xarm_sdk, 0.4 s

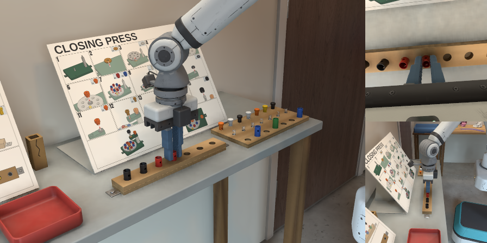R 436 444 30, 1 1 -100, 22 -97 0, 14. Camera -276 777 424, 83 -42 -38, -46 -89 -3
arm.set_servo_cartesian([436.0, 444.2, 30.0, -179.7, -0.4, 12.9])
arm.set_gripper_position(109)

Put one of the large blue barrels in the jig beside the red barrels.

arm.set_servo_cartesian([436.0, 444.3, 30.5, -179.7, -0.4, 12.9])
arm.set_gripper_position(186)
